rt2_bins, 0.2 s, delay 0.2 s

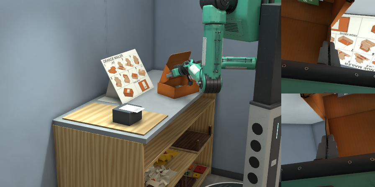R 544 -112 139, 91 1 -41, 0 100 2, 2. L 536 101 141, 91 5 -42, -6 100 -1, 2. Base. Camera -1119 1672 730, 74 -60 -30, -63 -78 0

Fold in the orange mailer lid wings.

0 124 129 119 129 104 128 254 124 127 120 129 104 127 255 128 128 128
